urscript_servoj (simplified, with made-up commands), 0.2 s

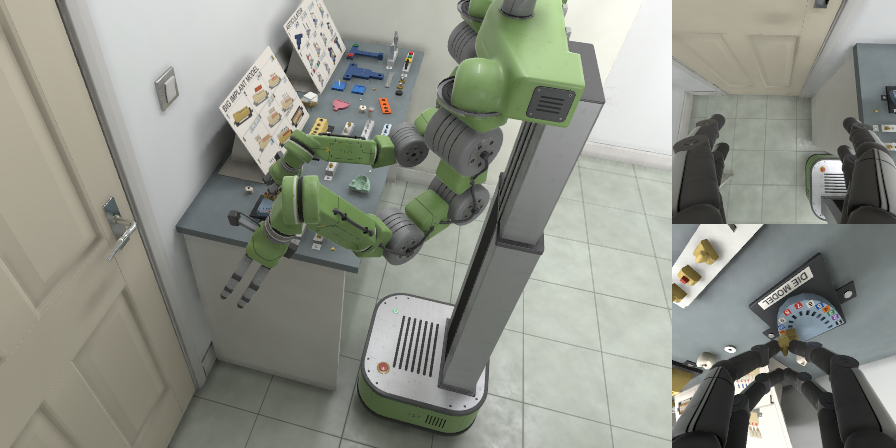R joints -30 3 38 65 120 108 117, 577 -32 73, 43 -24 -87, 55 83 4, 7, tips 18 -11 146, 18 12 146, -18 4 146, -18 -6 146. L joints 47 -11 75 76 127 165 162, 443 460 298, 46 0 -89, 0 -100 0, 126, tips 18 74 147, 18 -74 147, -18 -74 147, -18 74 147. Torso joints 734. Base. Camera 134 1037 1085, 16 -68 -71, -97 -26 3
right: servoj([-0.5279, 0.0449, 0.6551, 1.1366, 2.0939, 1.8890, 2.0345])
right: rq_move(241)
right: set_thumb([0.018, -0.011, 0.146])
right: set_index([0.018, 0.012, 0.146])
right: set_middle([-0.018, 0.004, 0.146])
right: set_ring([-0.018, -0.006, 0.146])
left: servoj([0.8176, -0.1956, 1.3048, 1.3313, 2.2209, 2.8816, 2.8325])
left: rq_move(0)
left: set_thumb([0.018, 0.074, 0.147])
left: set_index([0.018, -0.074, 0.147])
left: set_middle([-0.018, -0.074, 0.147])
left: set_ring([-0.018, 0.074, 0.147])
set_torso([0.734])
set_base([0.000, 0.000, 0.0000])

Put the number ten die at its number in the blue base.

right: servoj([-0.5233, 0.0419, 0.6269, 1.1557, 2.1408, 1.8289, 2.0889])
right: rq_move(255)
right: set_thumb([0.018, 0.001, 0.140])
right: set_index([0.018, -0.006, 0.137])
right: set_middle([-0.018, -0.014, 0.136])
right: set_ring([-0.018, 0.011, 0.137])
left: servoj([0.8177, -0.1948, 1.3040, 1.3311, 2.2212, 2.8814, 2.8326])
